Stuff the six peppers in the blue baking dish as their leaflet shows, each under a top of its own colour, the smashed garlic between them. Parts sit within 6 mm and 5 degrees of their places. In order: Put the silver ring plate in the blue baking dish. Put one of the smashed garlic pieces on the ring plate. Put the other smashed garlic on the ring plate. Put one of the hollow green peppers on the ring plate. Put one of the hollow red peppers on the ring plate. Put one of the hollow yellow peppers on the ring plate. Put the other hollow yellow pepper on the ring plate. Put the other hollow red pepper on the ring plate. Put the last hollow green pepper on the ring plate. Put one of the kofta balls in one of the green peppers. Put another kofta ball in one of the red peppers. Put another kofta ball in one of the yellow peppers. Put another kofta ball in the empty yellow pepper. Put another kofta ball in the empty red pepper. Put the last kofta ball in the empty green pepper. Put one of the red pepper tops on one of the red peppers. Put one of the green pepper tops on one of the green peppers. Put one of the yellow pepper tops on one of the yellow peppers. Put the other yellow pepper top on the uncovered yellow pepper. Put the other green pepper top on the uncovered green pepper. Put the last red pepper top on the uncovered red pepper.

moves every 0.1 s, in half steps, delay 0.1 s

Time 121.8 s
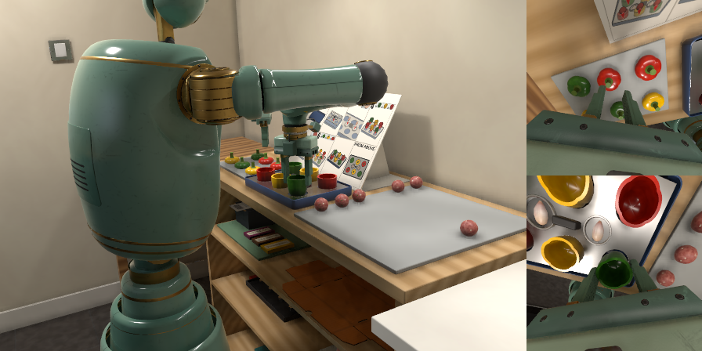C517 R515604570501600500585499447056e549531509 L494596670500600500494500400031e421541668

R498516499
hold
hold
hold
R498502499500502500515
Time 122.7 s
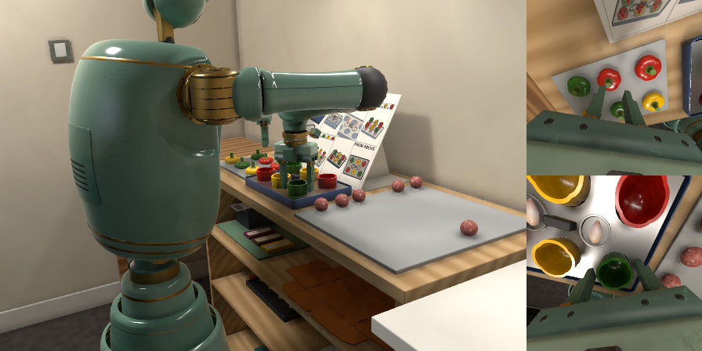C517 R515607570501600500584499446069e548534510 L494596670500600500494500400031e421541668

R500456500
R510448479500500500493
R527460444
R542482415499500502490
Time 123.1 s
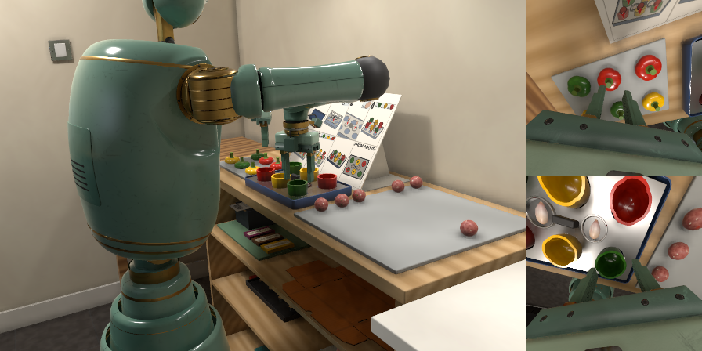C517 R517599567501600500584499446062e549529507 L494596670500600500494500400031e421541668

R549506400e503516376
R544520409
R534524429499500502500
R520518459
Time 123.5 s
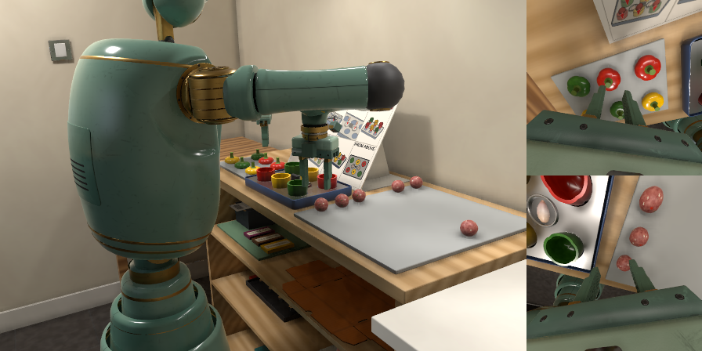C517 R526600547500600500584500446052e550530483 L494596669500600500494500400031e421540668

R507508482
hold
hold
R500514500
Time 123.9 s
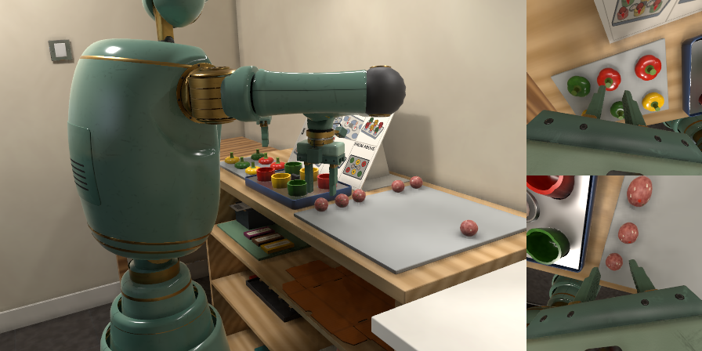C517 R528602544499600500584500446052e548532476 L494596670500600500494500400031e421540668

R498528499500500497500
R498536499
R498536499
R498524499
